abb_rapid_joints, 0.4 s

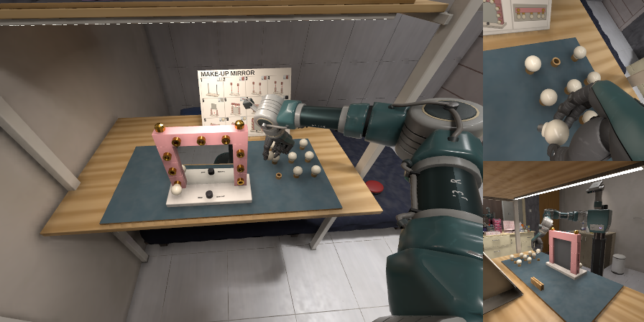R joints 97 51 -108 94 -112 84 -65, 591 -280 112, 0 20 -98, 37 -91 -19, 26, tips 15 22 124, 24 64 125, 6 62 125, -10 43 56, -22 42 51. Torso joints 647. Base. Head -17 45. Camera 132 -28 591, 68 -21 -71, -29 -96 0
MoveAbsJ [97.4,51.3,-107.9,93.8,-112.3,83.7,-64.9], vmax, fine, tool0;
g_MoveTo 26.5;
Set_thumb [14.7,22.0,124.2];
Set_index [23.9,64.4,125.4];
Set_middle [6.4,62.5,124.8];
Set_ring [-10.4,43.1,55.8];
Set_little [-22.0,41.9,51.1];
Set_torso [647.0];
Set_base [0.0,0.0,0.0];
Set_head [-17.1,44.7];

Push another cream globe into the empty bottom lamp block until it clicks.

MoveAbsJ [96.3,57.4,-107.2,108.9,-115.5,82.8,-34.3], vmax, fine, tool0;
g_MoveTo 11.4;
Set_thumb [15.9,32.5,122.2];
Set_index [23.0,58.4,123.7];
Set_middle [6.3,58.9,123.4];
Set_ring [-10.6,42.7,55.8];
Set_little [-21.4,41.3,51.4];
Set_torso [645.8];
Set_base [0.1,0.0,0.0];
